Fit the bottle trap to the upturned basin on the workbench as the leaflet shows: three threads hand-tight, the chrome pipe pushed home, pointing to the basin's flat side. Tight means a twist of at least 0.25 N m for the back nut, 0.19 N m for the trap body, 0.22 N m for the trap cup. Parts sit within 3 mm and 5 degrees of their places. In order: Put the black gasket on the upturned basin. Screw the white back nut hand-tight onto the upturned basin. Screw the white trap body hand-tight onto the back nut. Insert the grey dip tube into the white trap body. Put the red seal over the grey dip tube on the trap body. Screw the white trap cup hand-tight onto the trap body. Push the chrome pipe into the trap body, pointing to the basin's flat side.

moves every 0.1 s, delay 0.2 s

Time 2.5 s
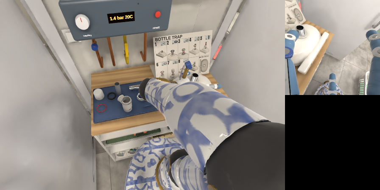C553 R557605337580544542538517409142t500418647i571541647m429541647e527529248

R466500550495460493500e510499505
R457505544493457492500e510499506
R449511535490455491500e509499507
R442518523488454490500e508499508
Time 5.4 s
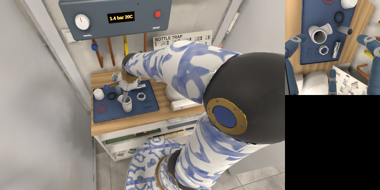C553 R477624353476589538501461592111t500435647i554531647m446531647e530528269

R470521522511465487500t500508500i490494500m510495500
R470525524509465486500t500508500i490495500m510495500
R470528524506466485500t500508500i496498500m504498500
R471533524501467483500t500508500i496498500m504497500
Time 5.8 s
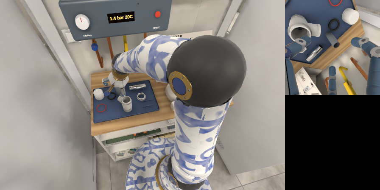C553 R465631362473588539448453572089t500443647i543525647m456525647e521531283

R473538523496470482500t500508500
R478542521491476483500t500502499i495497499m505497499
R486544516489482486500t500501500i499499500m501500500
R493537510490489490500t500501500i499499500m501500500
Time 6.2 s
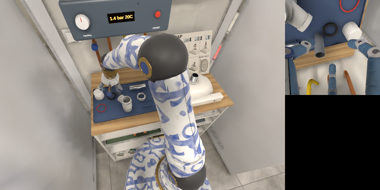C553 R452645372479594528411470535073t500453647i538522647m462521647e509542303

R497527505493495494500t500510499i490494498m510494498
R499515501497498497500t500503500i500501500m499500500
Rt500502500m498501500
R500501500500500500500
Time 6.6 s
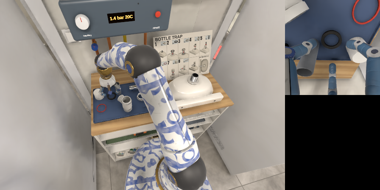C553 R449661376492599510403490521066t500456647i534520647m466520647e501558318

hold
hold
R500504500498500498500i501500500
R499510501495500496500
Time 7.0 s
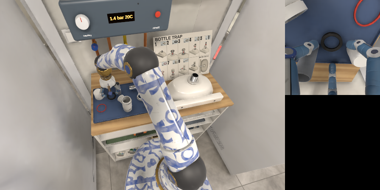C553 R448662377493599509402491520067t500458647i535521647m464520647e500559319

R499515502493500495500
R499518502494501496500
R500517501496500497500
R500513500499500499500
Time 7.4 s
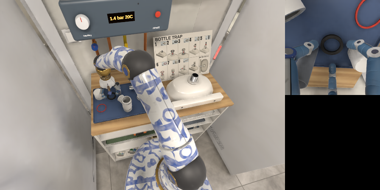C553 R448666377497600503402497520067t500458647i536521647m464521647e498564322

R500508500
hold
hold
Rt500504500i497498500m503498500
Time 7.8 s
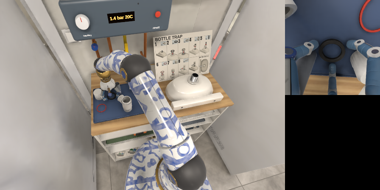C553 R448672377500600500402500521067t500458647i536521646m464521647e496569325

Rt500505500i496498500m504498500
Rt500505500m504498500
Rt500505500i496498500m504498500
Rt500505500i496498500m504498500
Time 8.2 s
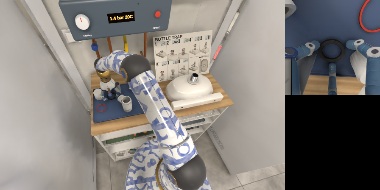C553 R448672377499600500402499521062t500462647i535520646m466519647e496569325

Rt500505500m504498500
Rt500505500i496498500m504498500
Rt500500499i496498500m500499500
Rt500504499m504497499
Rt500508498i491495498m510494497
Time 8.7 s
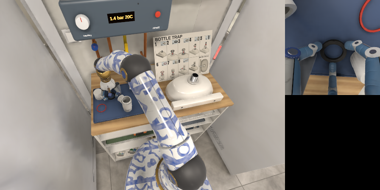C553 R448671377500600500402500521055t500467647i532519646m469518647e496569325

Rt500513497i486492496m515491495
hold
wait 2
R501491500
R501479499501499500500
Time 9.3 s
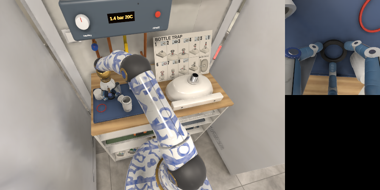C553 R448672377499600500402500521052t500468647i531518646m470518646e496569325

R501467495507497504500
R503461489513495508500
R510459481517494510500
R518462476518494510500
